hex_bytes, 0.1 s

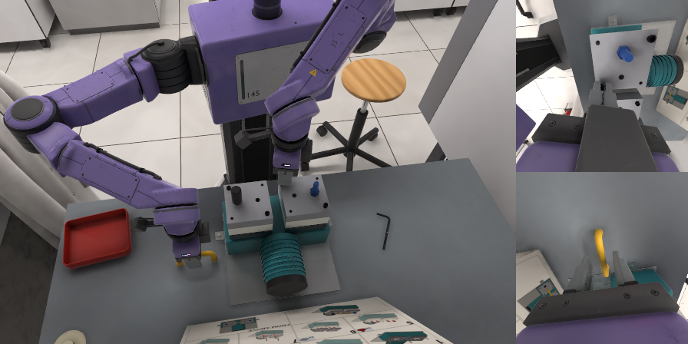R -148 748 312, 0 100 0, -13 0 99, 39. L 54 633 440, 0 100 0, -13 0 -99, 8. Base. Camera 807, -1 81 58, 100 1 0

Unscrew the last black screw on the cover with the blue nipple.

80080080080080080094B8097F980F800800800FFF800800800
